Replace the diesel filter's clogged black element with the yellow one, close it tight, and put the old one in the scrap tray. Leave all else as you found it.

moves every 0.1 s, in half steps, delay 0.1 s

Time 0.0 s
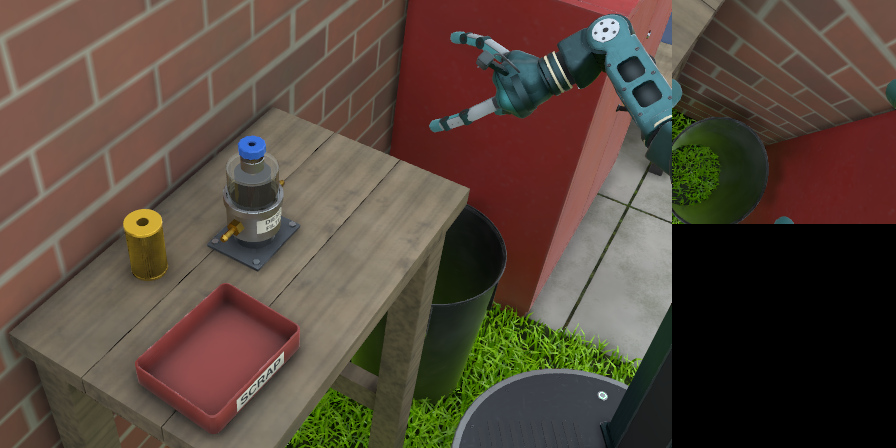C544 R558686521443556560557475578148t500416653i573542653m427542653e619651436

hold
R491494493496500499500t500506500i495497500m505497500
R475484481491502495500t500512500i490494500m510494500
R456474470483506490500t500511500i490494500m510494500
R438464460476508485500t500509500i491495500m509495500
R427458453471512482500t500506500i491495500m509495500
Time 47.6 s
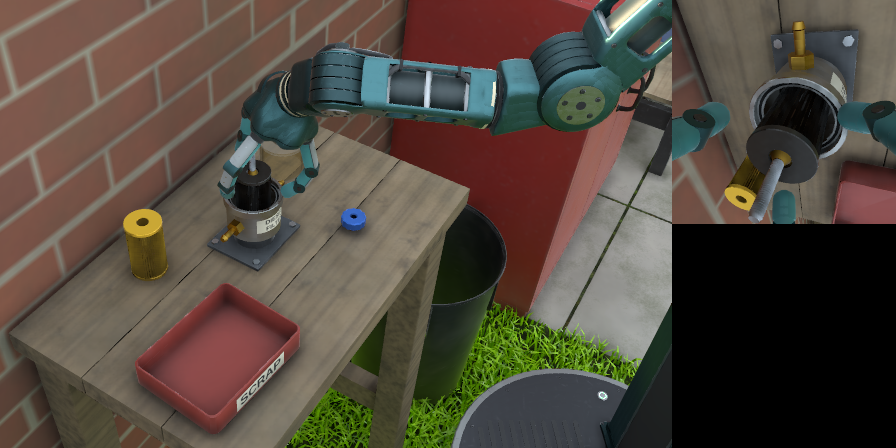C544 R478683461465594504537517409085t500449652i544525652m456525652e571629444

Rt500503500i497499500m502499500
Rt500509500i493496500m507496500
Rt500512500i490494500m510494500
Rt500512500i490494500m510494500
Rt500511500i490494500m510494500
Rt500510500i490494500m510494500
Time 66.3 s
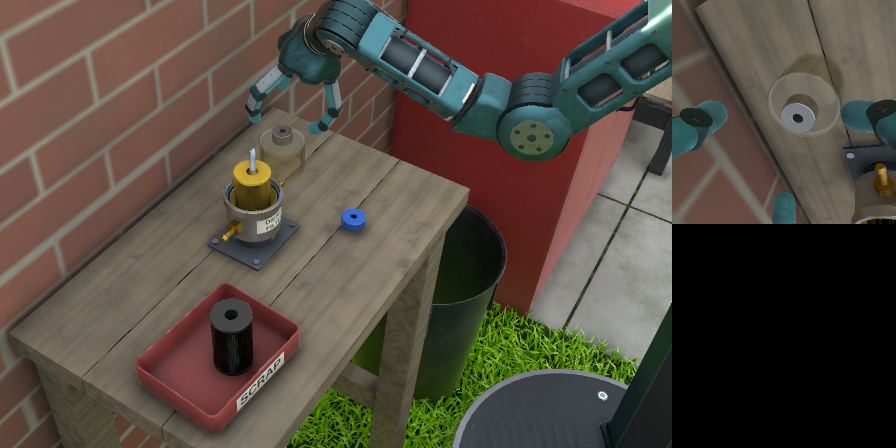C544 R487684501468594514509518402089t500447652i546526652m454526652e568652459

hold
hold
R500518498
R498538498
R498554498
R498556500
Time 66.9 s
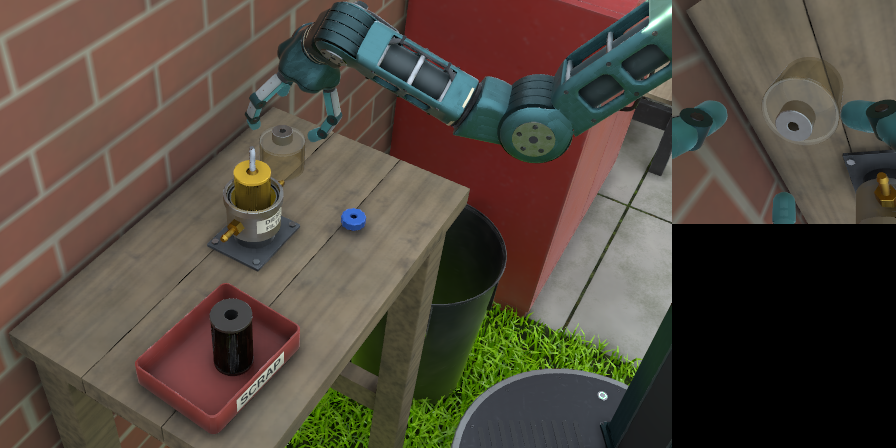C544 R487688501468594514509518402089t500447652i546526652m454526652e569653459

R500554500
R502546500
R502534500
R500522500
R500510500
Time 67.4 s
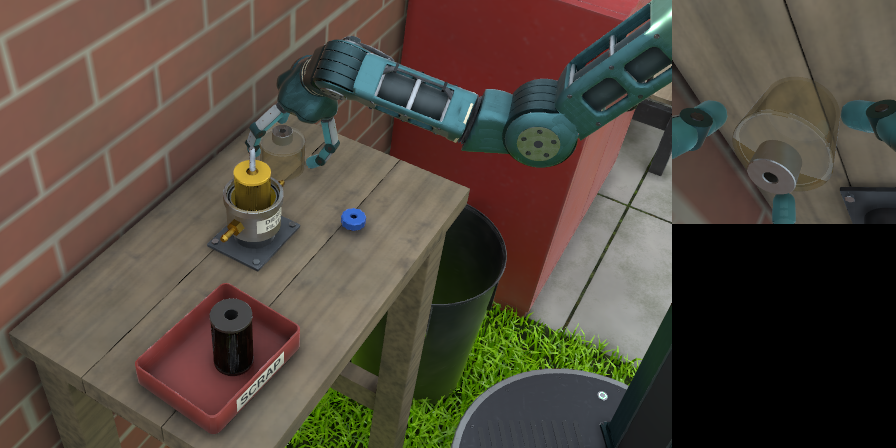C544 R487701501468594514509518402089t500447652i546526652m454526652e571654458

R500504500
hold
hold
Rt500503500i497498500m503498500
Rt500509500i492496500m508496500
Rt500512500i489494500m511494500
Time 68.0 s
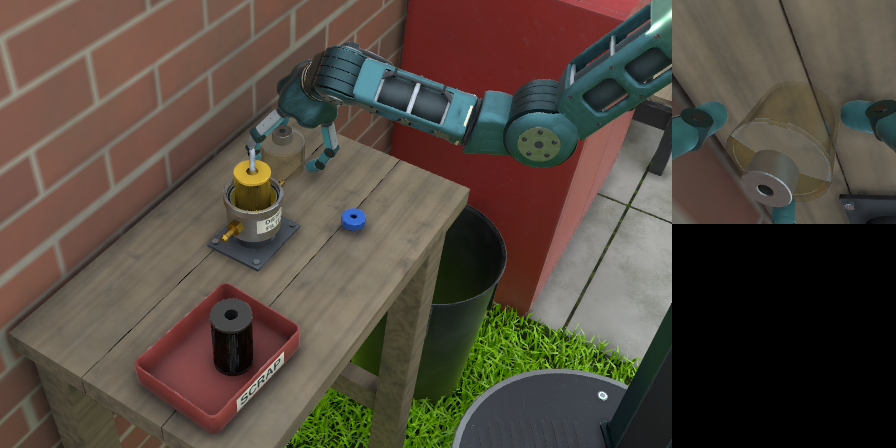C544 R487702501468594514509518402086t500449652i544526652m455526652e571654458

Rt500504500i498499500m503498500
Rt500504499i494496499m506496499
Rt500510498i486492497m514492497
Rt500517496i477487493m522487493
hold
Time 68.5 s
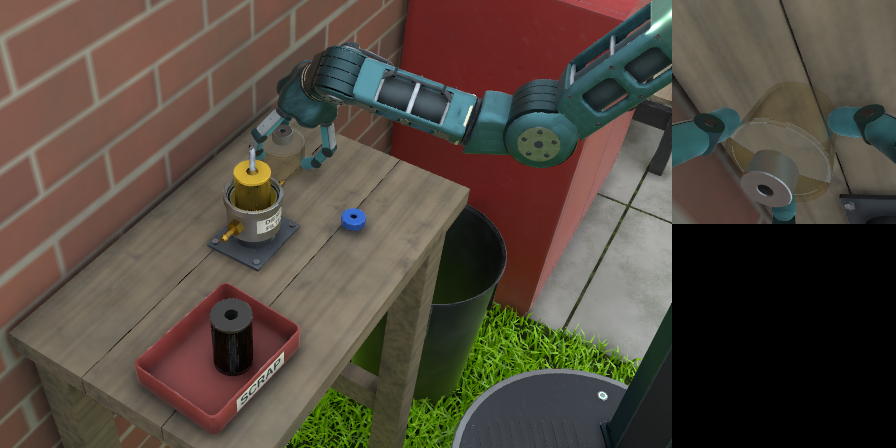C544 R487702501468594514509518402069t500458652i537522652m463521652e571654458

R500496500m521488494
R500478500i479488494
R500454498500498500500
R497428490500494500500
R495410478500490500500
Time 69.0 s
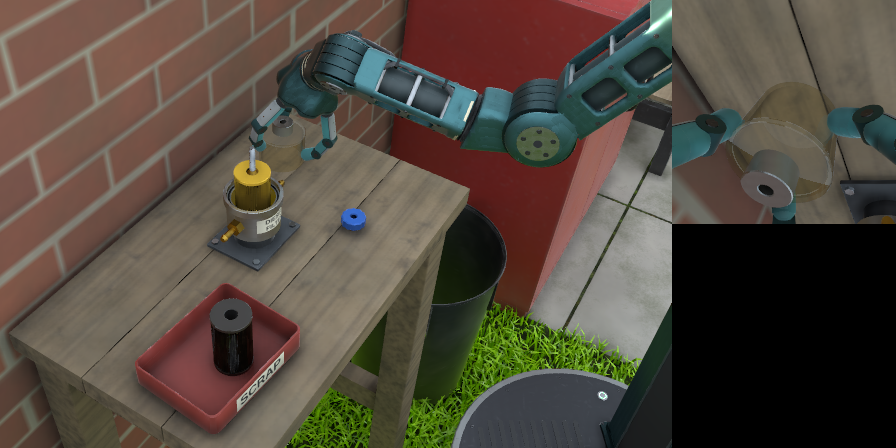C544 R487696501468594514510518402068t500458652i537521652m463521652e570654458

R491404465500488500500
R490406453500486498500
R488412443500486498500
R488416437500486498500
R485424429498484498500
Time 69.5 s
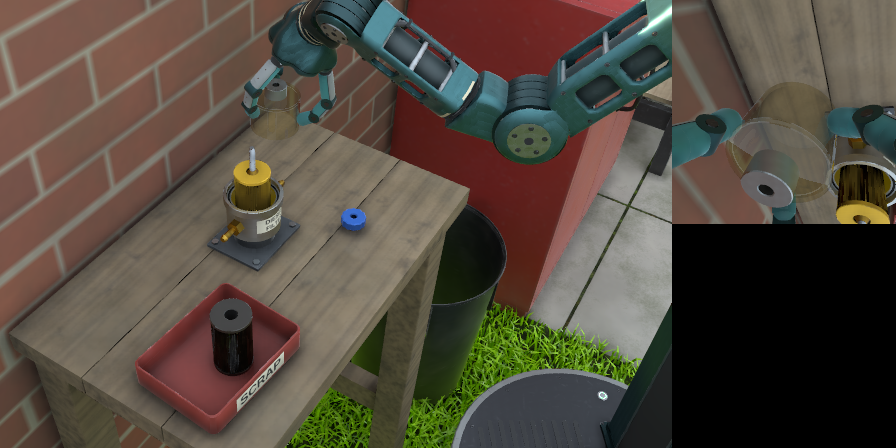C544 R484670488467594510522518404068t500458652i537521652m463521652e564650455

R484428423498484498500
R483436419500484498500
R483446419500486498500
R484464423500490498500
R485486435500492500500
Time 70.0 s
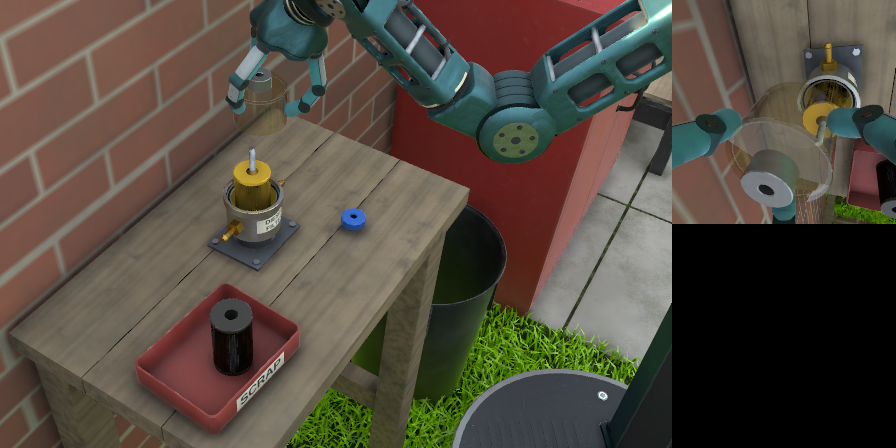C544 R480655469467594505534517408068t500458652i537521652m463521652e558645449

R490518455500494500500
R495542476498496500500
R499562492
R500568498
R500558500
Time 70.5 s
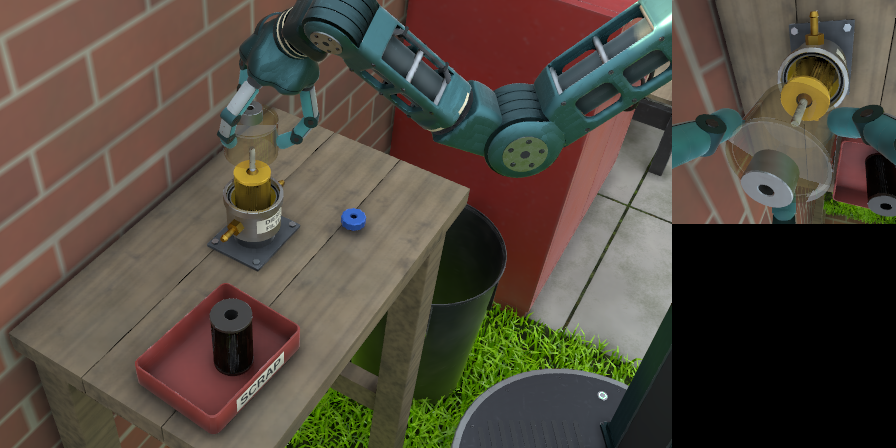C544 R479664461467594504538517409068t500458652i537521652m463521652e559647444

R500542500
R502522500
hold
hold
hold
hold
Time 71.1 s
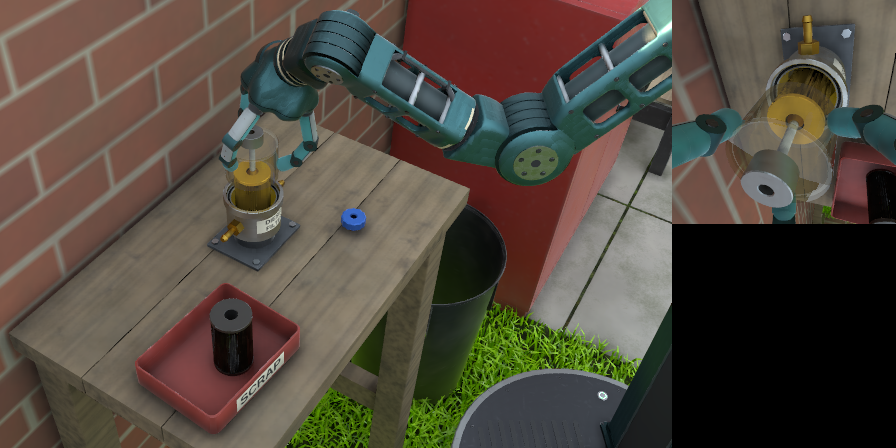C544 R479672461467594504538517409068t500458652i537521652m463521652e563650444

R500506500502500500500
R500512500502500498500
R500520498
R500524498
R500532500
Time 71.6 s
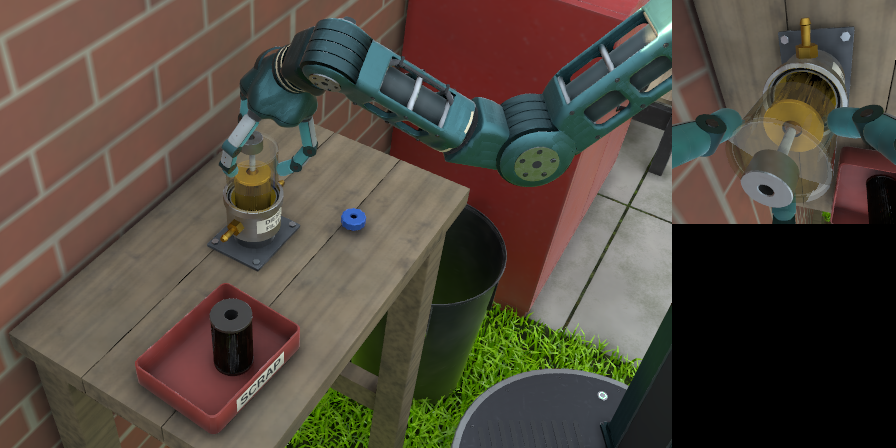C544 R478675461468595504538517409068t500458652i537521652m463521652e563650444

R500534500
R500530500
R500522500
R500512500
hold
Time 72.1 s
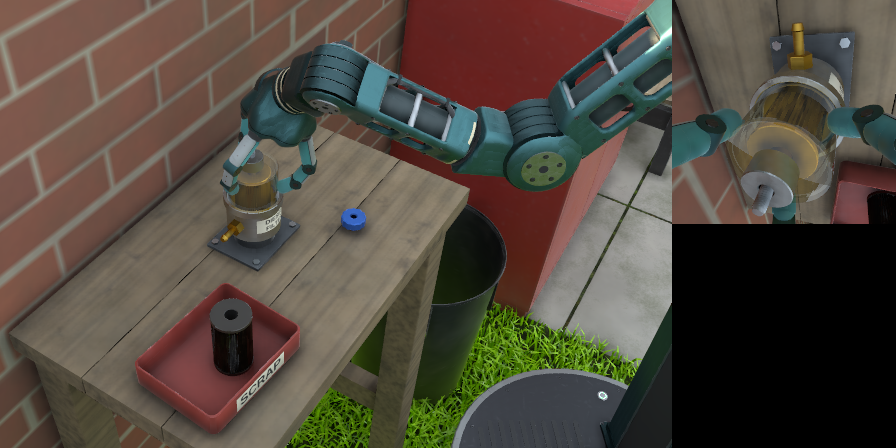C544 R478682461468595504538517409068t500458652i537521652m463521652e566652444

hold
Rt500508499i489494498m510494498
Rt500501500i500500501m501500500
R500498500t500499500i501500500m499500500
R500496500t500499500i501501500m499501500
R500490500t500498500i501501500m499501500
R500484500t500497500i502501500m498501500
R500468500t500494500i505503499m495503500
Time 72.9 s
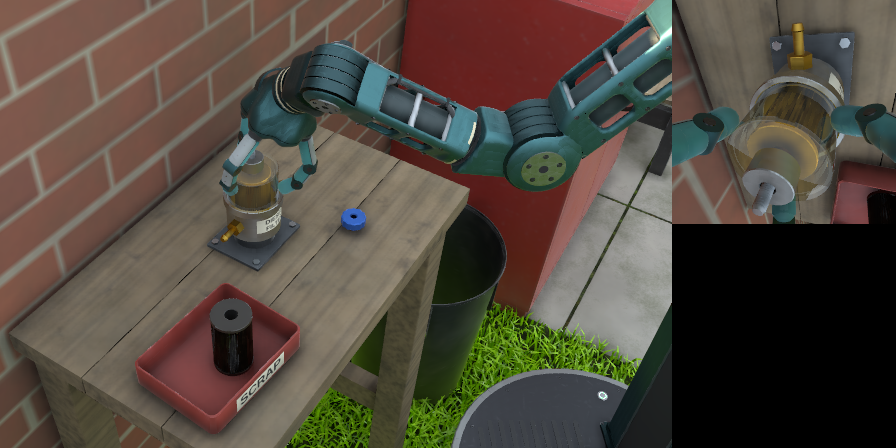C544 R478681461468595504538517409073t500456652i539523653m461522652e566652444

R500454500i504503500
R502446500t500496500
R506452501500498498500
R525472505499492494500m499500501
R546496512496488488500
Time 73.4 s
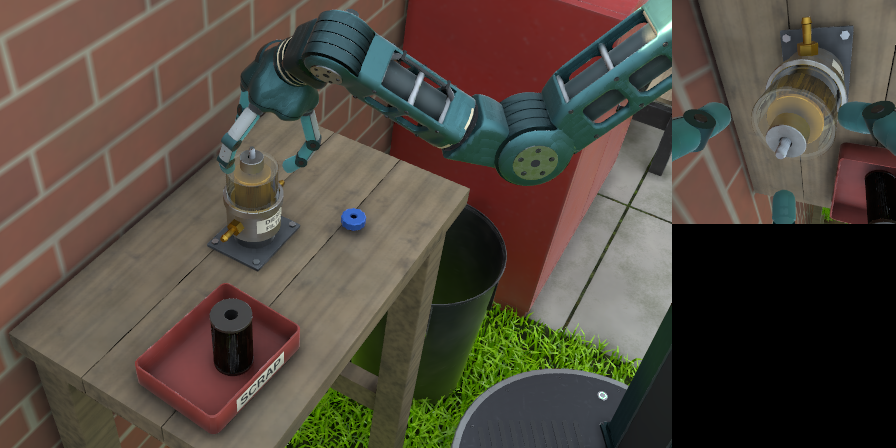C544 R479670461468595504538517409084t500450652i544525652m456525652e563649444

R565522518493482481500
R575538520493478475500
R575548518492474473500
R571550517490472473500
R567556515490472471500
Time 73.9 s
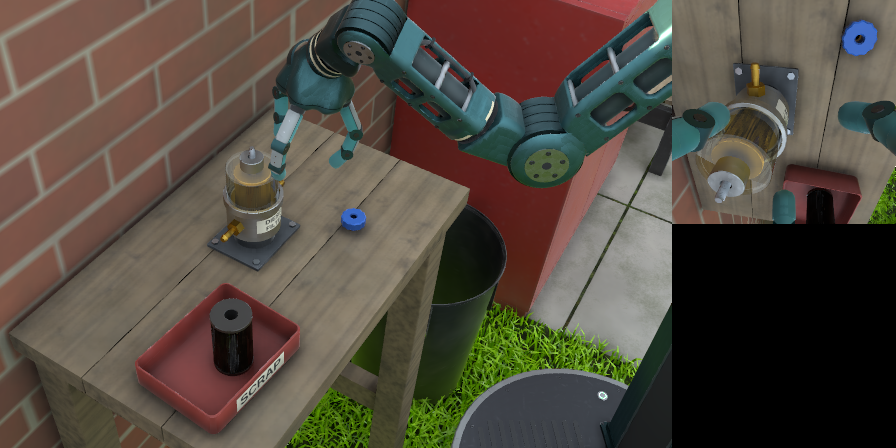C544 R496676465485599495555505416085t500449652i544525653m456525653e570655449

R565558516492474471500
R558564515493476475500
R548564512493480479500
R531556508496488486500
R515542504497494492500
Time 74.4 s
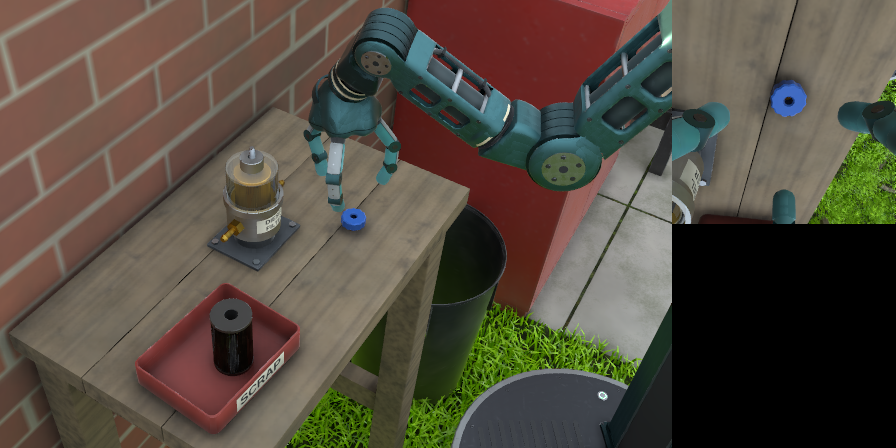C544 R512692468510599488571484431085t500449652i544525653m456525653e578659453

R504522501
R500508500500498500500
hold
hold
R500506498t500503501i498499500m502499500
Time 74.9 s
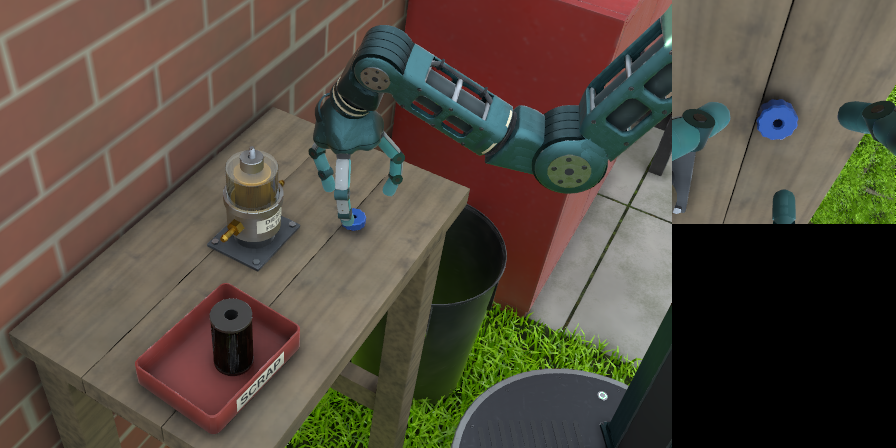C544 R514697469514598487573481434085t500449652i544525653m456525653e580660453

R500514498t500509501i493496500m507496500
R500520498t500512500i490494500m510494500
R502520498t500512500i490494500m510494500
R502518498t500506500i491495500m509495500
R500518500t500505500i495497500m505497500
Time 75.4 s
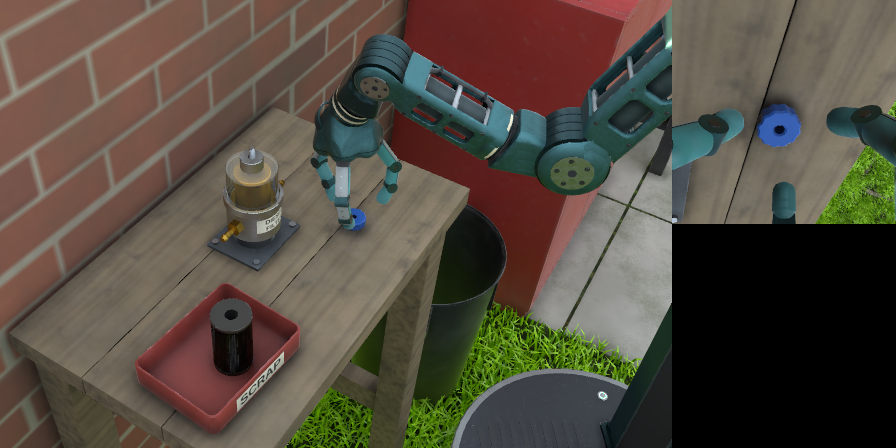C544 R514701468514598487573481434064t500461653i535520653m465520653e581660452

R498518500i498499499m503498499
R500520500t500509498i491495497m509495497
R500518500t500503499i496498499m504498499
R500516500t500499500i500500501m499500501
R500510500t500496501
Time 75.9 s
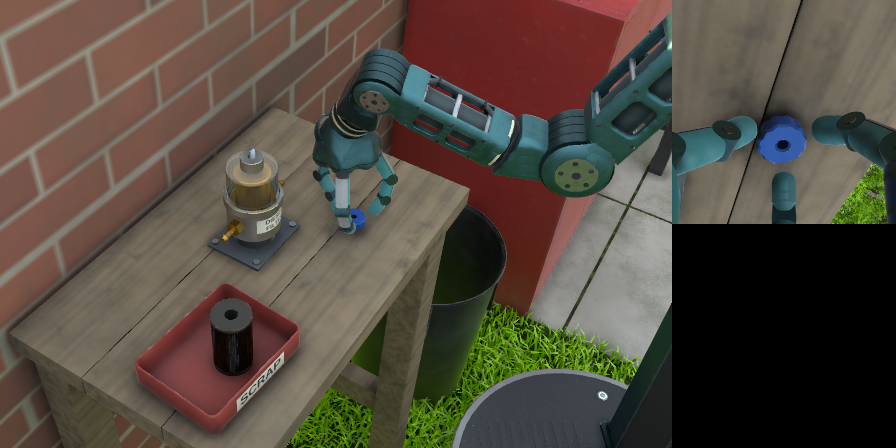C544 R514706468514598487573481434043t500470651i526515651m474515651e582661452

hold
R500500500
hold
Rt500502500i498499500m503498500
R500500500t500508500i493496500m508496500
Rt500503500i496498499m505497499
Rt500515495i481489492m519489492
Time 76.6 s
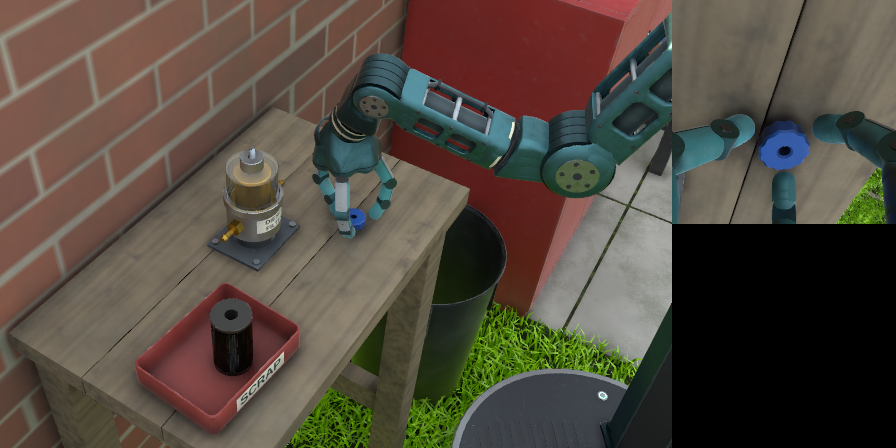C544 R514707468514598487573481434045t500469652i526515653m474515653e582661452

Rt500503500i497498500m503498500
Rt500500501i503502502m497502502
Rt500511496i486492494m515492493
Rt500524488i469482480m531482479
R500498500t500529483i465480473m535480473
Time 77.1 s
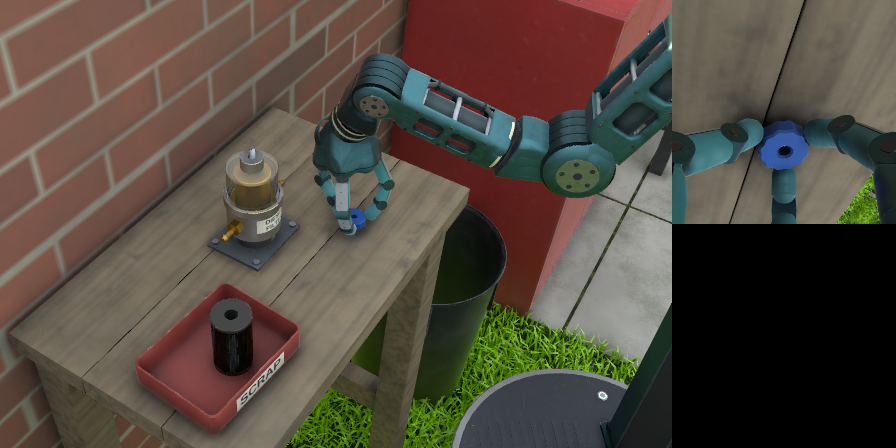C544 R514707468514598487573481434032t500475652i521512652m480512652e582661452

R500478500t500525486i469482478m531482478
R498454500500498500500t500523487i471483480m529483480
R486428498502492500500t500523488m529483481
R473412493502486500500i472483481
R460406491500482502500
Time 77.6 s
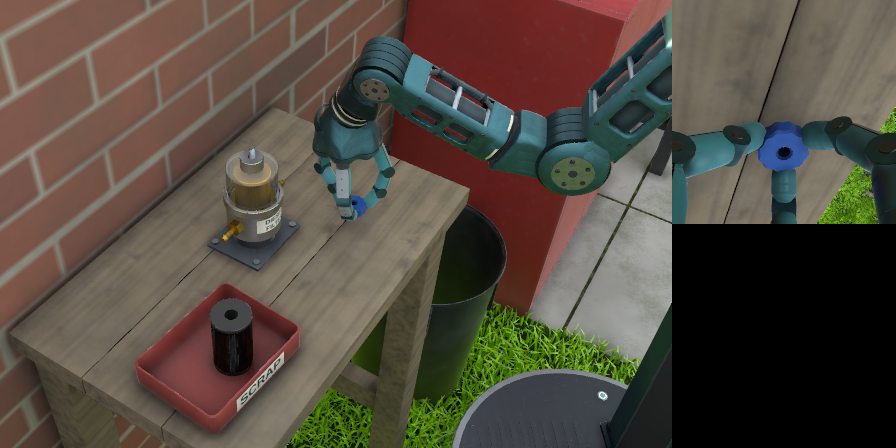C544 R513699468514598488574481435028t500477651i519511651m481511651e580660452

R450408490500478502500
R442410487502476502500
R436414486502476502500
R431418485501476504500
R429424485501478504500
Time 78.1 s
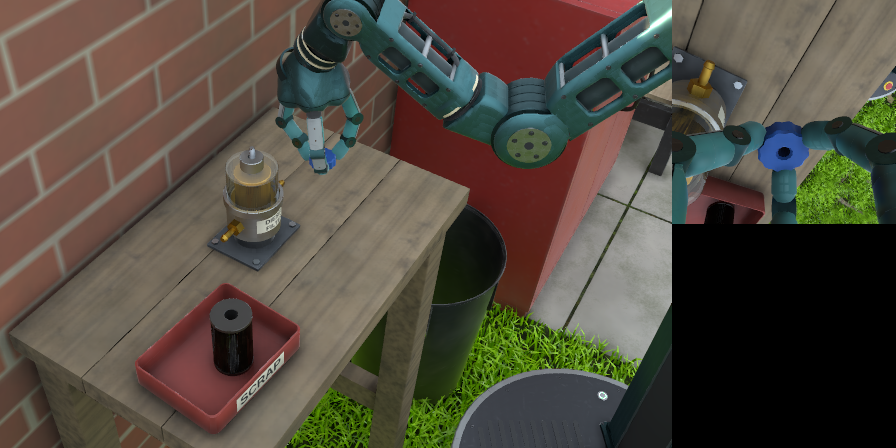C544 R500675465514599492586484451028t500477651i519511651m481511651e563649453

R427434485500480502500
R429448485500482502500
R438470488500486502500
R452494490500492502500
R473514493500494502500
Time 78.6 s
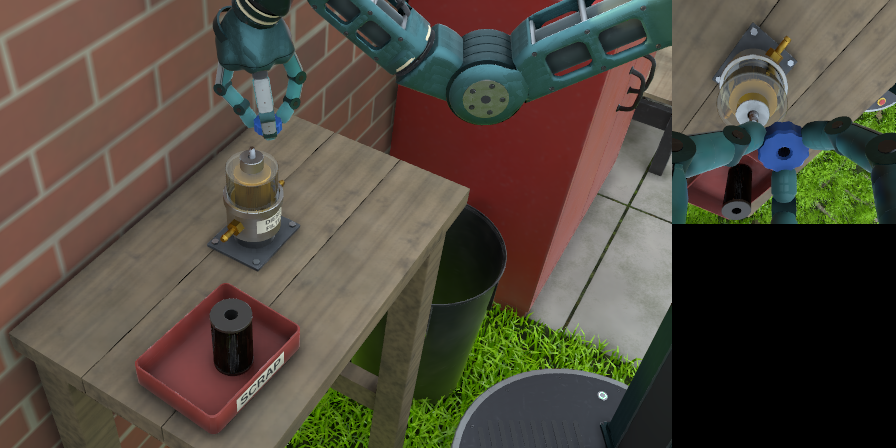C544 R482660462514599495593485466028t500477651i519511651m481511651e547633453

R487524496
R498518498500498502500
R500508500
R500500500500500502500
hold
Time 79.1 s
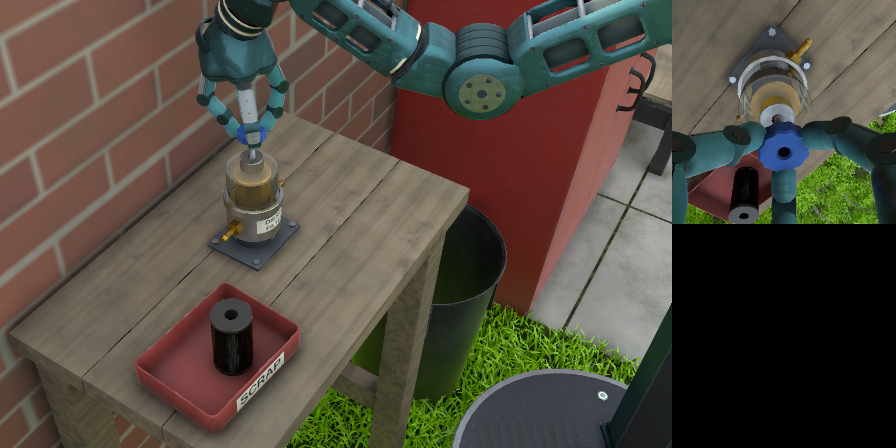C544 R478664461513599495594486469028t500477651i519511651m481511651e547632452

R500500500
hold
Re504494499
Re506488499
R500502500e508484499
Re508484499
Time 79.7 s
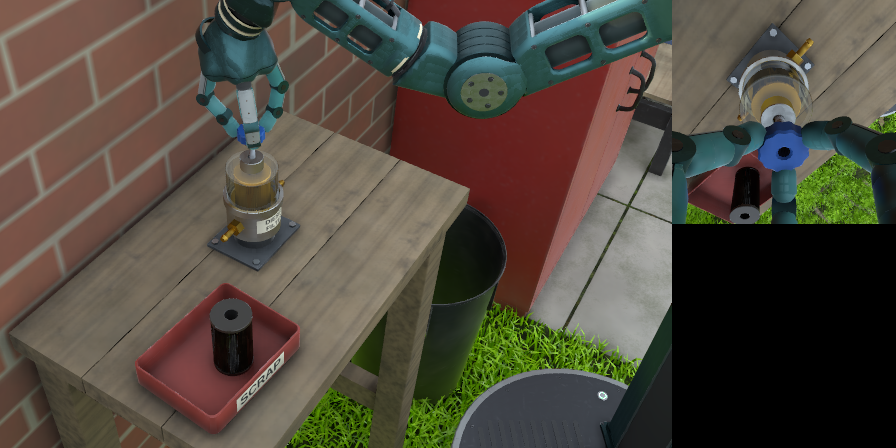C544 R478663461513599495594487469028t500477651i519511651m481511651e547631452

Re510478499
Re510474499
Re510472499
Re510472499
Re510470499
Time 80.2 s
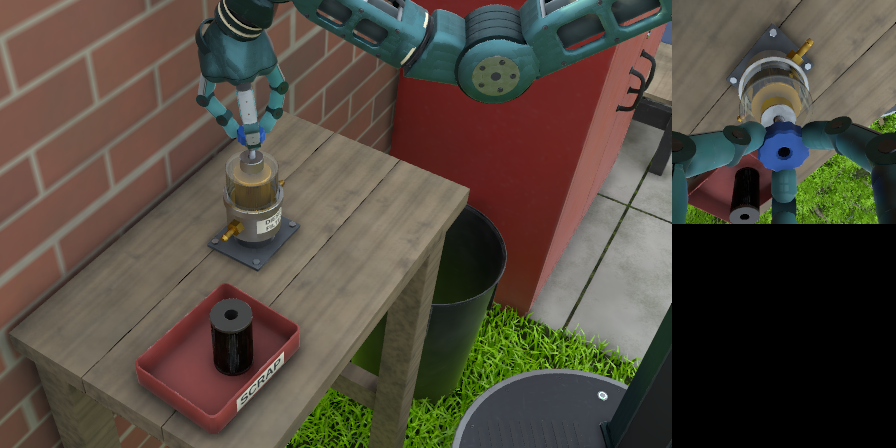C544 R478664461513599495594486469028t500477651i519511651m481511651e550625452

Rt500522488m528483481e510468499
Re508468499
Re508470499
R500498500e506474499
Rt500523488i471482480m529483481e504478499
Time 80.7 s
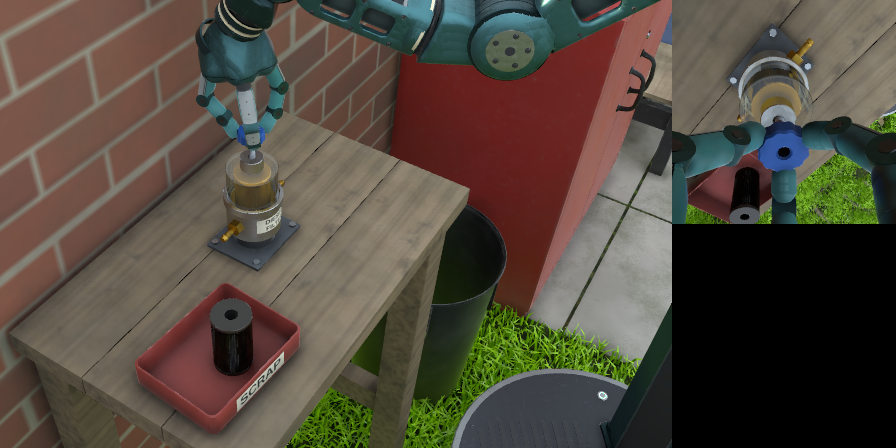C544 R478664461513599495594487469029t500477651i519511651m481511651e552617452

Re504482499
hold
R500498500
hold
hold
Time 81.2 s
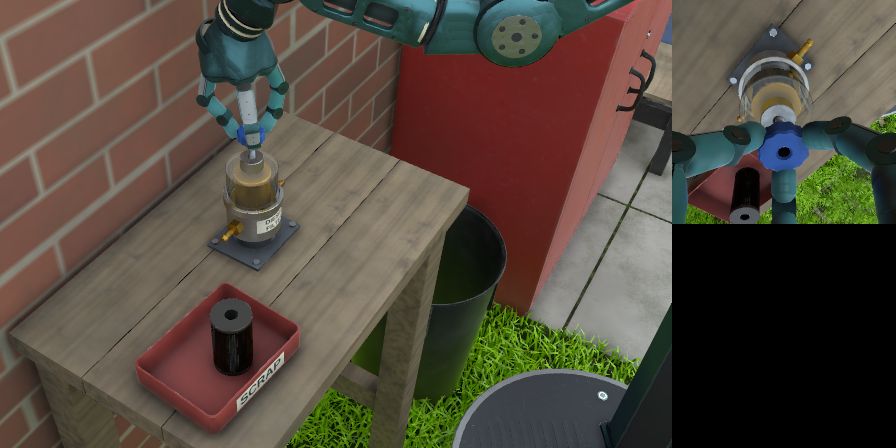C544 R478664461513599496594487469028t500477651i519511651m481511651e552613452

hold
R502504500i472482480m528483481
R502510500502500500500
R502514500
R500514500
R500516500
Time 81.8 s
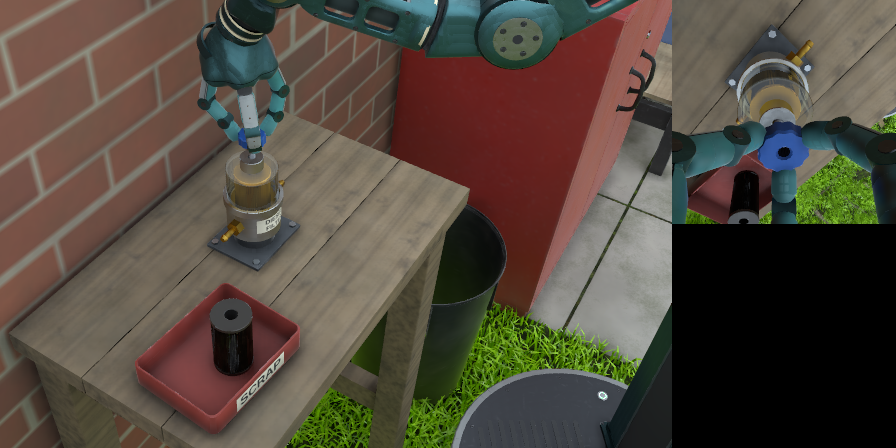C544 R478665461513599496594487469029t500477651i519511651m481511651e553614451

R500514500
R500508500
hold
hold
R500502500500514500500
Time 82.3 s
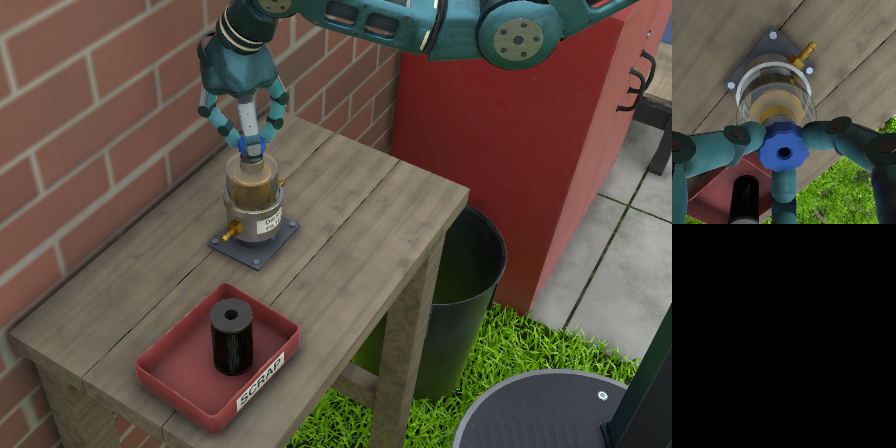C544 R478668461513599496594487469029t500477651i519511651m481511651e553614451

R500502502500530500500
R502502502500550500500
R502502502500570500500i472482480m528482481
R502502502498592498500i472482480m528482481
R502502502496608497500i472482480m528482481
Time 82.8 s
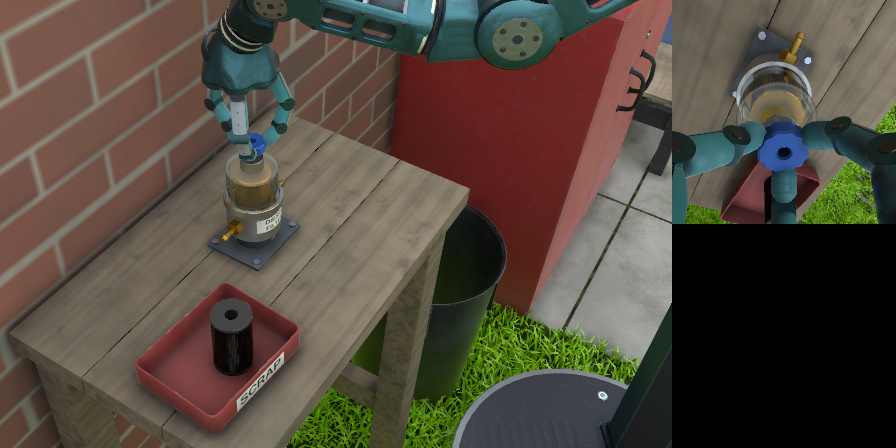C544 R478668461510599492579487440028t500477651i519511651m481511651e552612450

R502502502493616495500i472482480m528482481
R503502504489618495500i472482480m528482481
R504502503488618500500i472482480m528482481
R504502501488618502500i471482480m529482480
R504502501490616503500i471482479m530481479
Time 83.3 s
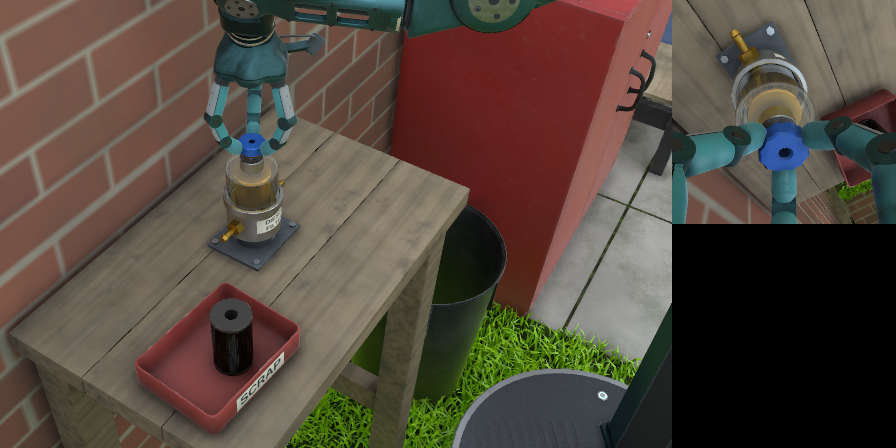C544 R478668461497598480491480403029t500477650i519511651m481511651e543601451

R504502499490616503500t500523488i470481479m530481479
R504502497494618503500i470481478m530481478
R502502498496618501500i470481478m531481478e493476509
R501502496498616500500i469481477m531481478
R499502496498616502500
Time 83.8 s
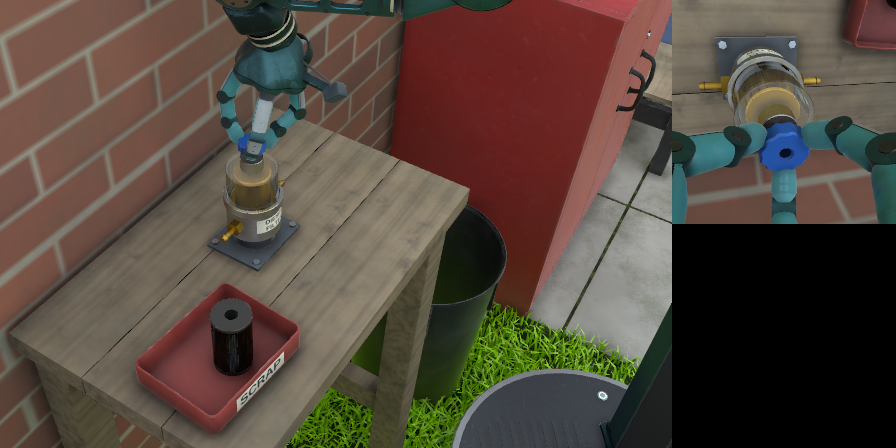C544 R478668461477597490412475460029t500478650i520511651m481511651e541596453

R499502496498618502500
R497502496498618502500
R498502498498618502500
R496502499499618504500
R496502499499618504500
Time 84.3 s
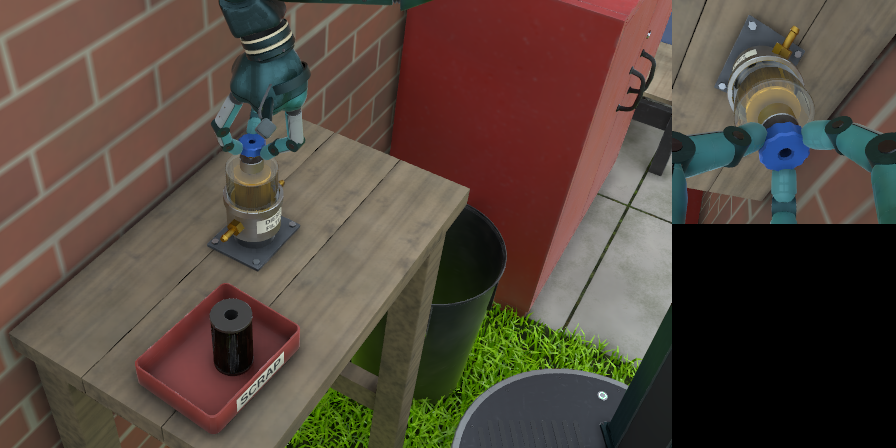C544 R478668461480597516421475556029t500478650i520511651m481511651e540594454

R496502499501618504500
R494502501501618504500
R494502501501618504500
R494502503503618504500
R496502503502618502500
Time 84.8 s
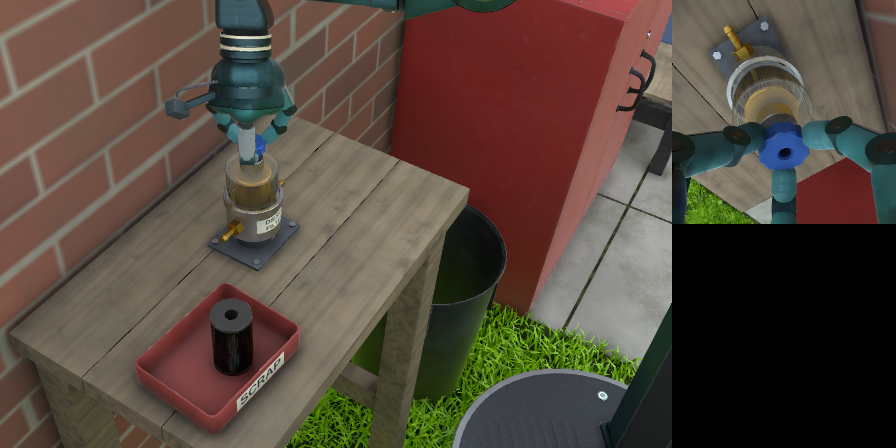C544 R478668461506597525519475595029t500477650i520511651m481511651e543600455

R497502504502618502500
R497502504502618502500
R497502504502618502500
R499502506504610501500
R499502504504572501500
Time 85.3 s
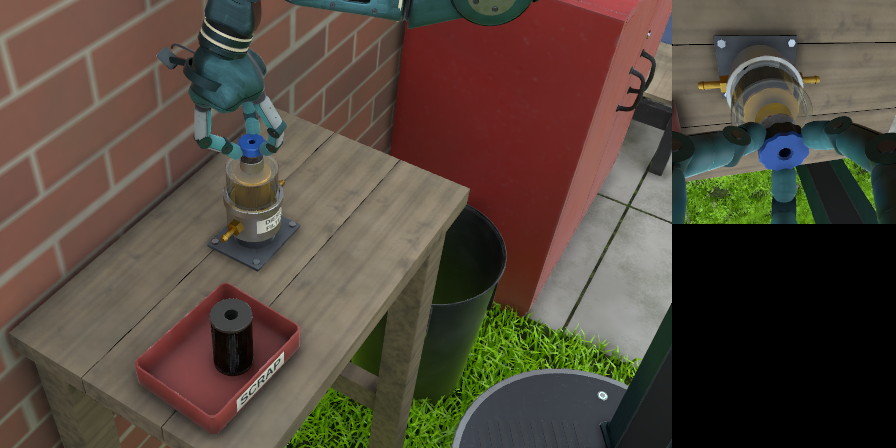C544 R478668461524597509588474540029t500477650i520511651m481511651e545602454

Ri469481477m531481477
hold
R498502502502500500500
hold
Rt500518492i475485484m525485484
